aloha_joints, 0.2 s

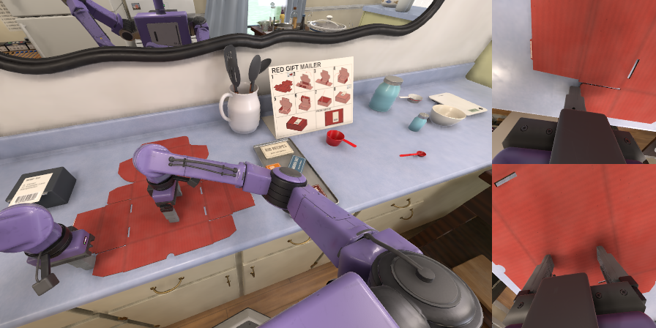R joints 70 5 112 76 -68 -130 37, 512 39 15, 0 0 -100, 96 -29 0, 85. L joints 148 38 14 119 -43 -57 48, 433 277 13, 0 1 -100, -11 -99 -1, 0. Torso joints 748. Base. Camera 119 -32 550, 63 -29 -72, -42 -91 0
[2.583, 0.659, 0.245, 2.082, -0.754, -0.992, 0.833, 0.00, 1.213, 0.090, 1.955, 1.329, -1.193, -2.262, 0.654, 0.90, 0.748, 0.000, 0.000, 0.000]

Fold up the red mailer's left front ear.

[2.611, 0.718, 0.253, 2.068, -0.687, -1.037, 0.779, 0.00, 1.187, 0.087, 1.952, 1.321, -1.234, -2.237, 0.629, 0.90, 0.747, 0.000, 0.000, -0.001]
